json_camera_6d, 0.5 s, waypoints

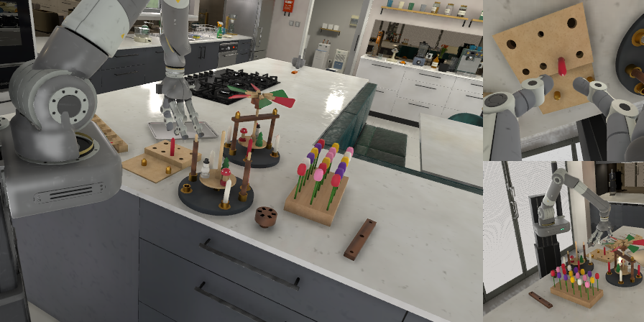R -237 -119 1186, -10 91 39, 64 36 -68, 26, tips 0 -26 176, 30 123 158, 0 23 178, -30 124 157. Base. Camera 569, 14 -89 -43
{"arm": {"position": [-0.237, -0.119, 1.186], "rotation": [0.762, -0.180, 0.622, 0.639, 0.363, -0.678], "gripper": 0.026, "thumb": [0.000, -0.026, 0.176], "index": [0.030, 0.123, 0.158], "middle": [0.000, 0.023, 0.178], "ring": [-0.030, 0.124, 0.157]}, "base": [0.000, 0.000, 0.000]}

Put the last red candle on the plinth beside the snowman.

{"arm": {"position": [-0.244, -0.073, 1.208], "rotation": [0.762, -0.180, 0.622, 0.639, 0.363, -0.678], "gripper": 0.026, "thumb": [0.000, -0.026, 0.176], "index": [0.030, 0.125, 0.157], "middle": [0.000, 0.024, 0.178], "ring": [-0.030, 0.125, 0.157]}, "base": [0.000, 0.000, 0.000]}
